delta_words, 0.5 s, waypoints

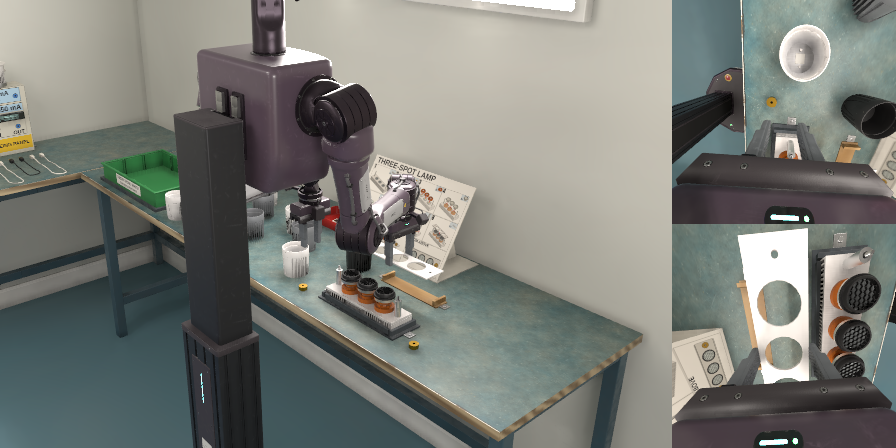R 176 887 1826, 0 100 1, -75 0 -66, 67. L -70 868 1892, 0 100 0, 75 0 66, 38. Base. Camera 1018, 0 40 92, 100 0 0

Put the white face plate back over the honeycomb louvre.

R left 83 down 9 near 73 cw 1 close 10 L right 1 near 1 tipaway 0 close 1 B500500500
